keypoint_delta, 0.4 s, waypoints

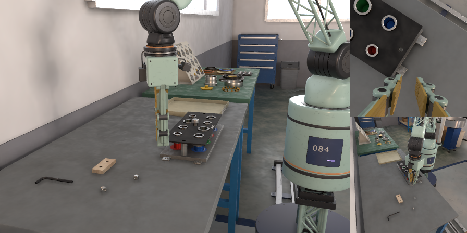R -42 327 901, 0 100 5, 14 5 -99, 31. Base. Camera 1218, 0 29 96, 100 1 0

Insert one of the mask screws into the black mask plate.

R475511456531499497469500507 B500500500
